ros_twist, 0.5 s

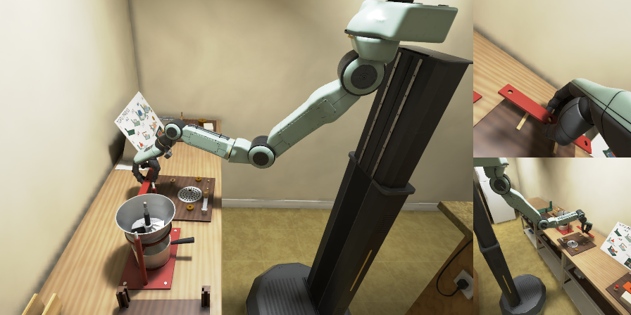R 759 -199 108, 0 0 -100, 99 -13 0, 22, tips 20 35 148, 31 75 150, 8 76 149, -13 49 71. Base. Camera 561 740 809, -15 -83 -53, -99 14 7

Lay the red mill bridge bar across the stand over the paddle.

twist: {linear: {x: -0.010, y: 0.125, z: 0.184}, angular: {x: -0.01, y: 0.01, z: 0.01}}
gripper: {position: 0.007}
thumb: {thumb_x: 0.000, thumb_y: 0.000, thumb_z: 0.000}
index: {index_x: 0.000, index_y: 0.000, index_z: 0.000}
middle: {middle_x: 0.000, middle_y: 0.000, middle_z: 0.000}
ring: {ring_x: 0.000, ring_y: 0.005, ring_z: -0.006}
cmd_vel: {linear: {x: 0.000, y: 0.000}, angular: {z: 0.000}}
